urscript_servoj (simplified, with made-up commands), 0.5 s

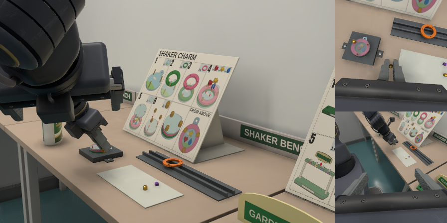R joints 3 -12 -7 143 51 52 54, 279 -92 266, 25 82 -51, 96 -25 8, 110. L joints 58 39 46 132 49 -46 108, 435 331 63, 55 20 -81, 35 -94 0, 9. Torso joints 456. Camera 200 -570 370, 40 89 -23, 91 -41 1
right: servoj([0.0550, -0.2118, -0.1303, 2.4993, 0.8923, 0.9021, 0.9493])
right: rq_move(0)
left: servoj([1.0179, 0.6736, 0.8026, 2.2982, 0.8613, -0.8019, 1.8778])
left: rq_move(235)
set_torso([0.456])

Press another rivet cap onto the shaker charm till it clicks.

left: servoj([1.2175, 0.5980, 0.7353, 2.1851, 0.7900, -0.5361, 1.7756])
left: rq_move(255)
